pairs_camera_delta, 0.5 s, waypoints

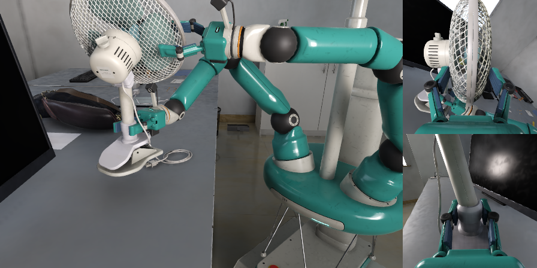R -195 -15 731, -45 27 -85, -89 -16 42, 39. L -70 -211 620, -96 -14 24, 25 -79 56, 76. Camera 429, 0 -93 -38

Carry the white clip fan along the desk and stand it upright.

R: position x=+19 y=+74 z=-73 rotation rx=+0.0 ry=-6.3 rz=-1.8 grip=-39 | L: position x=+21 y=+68 z=-60 rotation rx=-0.1 ry=-6.7 rz=-2.5 grip=-10
